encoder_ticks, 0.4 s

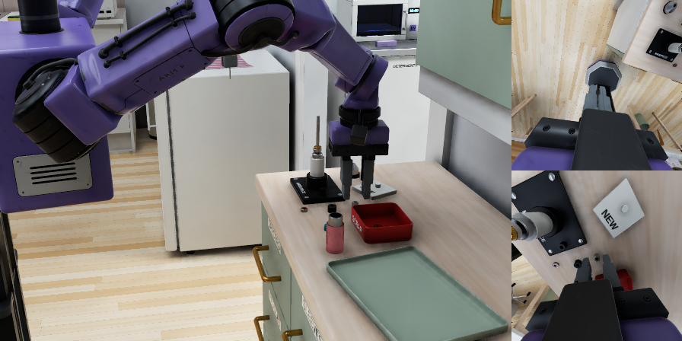R joints 127 25 39 91 -32 -73 -13, 543 -165 36, 0 0 -100, 96 -27 0, 24. L joints 152 41 53 114 -15 -101 87, 403 157 217, 0 0 -100, 0 -100 0, 5. Torso joints 777. Base. Camera 90 -1077 467, 26 89 -36, 96 -29 -2
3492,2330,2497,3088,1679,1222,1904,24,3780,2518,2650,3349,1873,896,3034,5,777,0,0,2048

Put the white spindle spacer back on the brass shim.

3469,2323,2488,3087,1657,1255,1899,24,3780,2518,2650,3349,1873,896,3034,0,777,0,0,2048
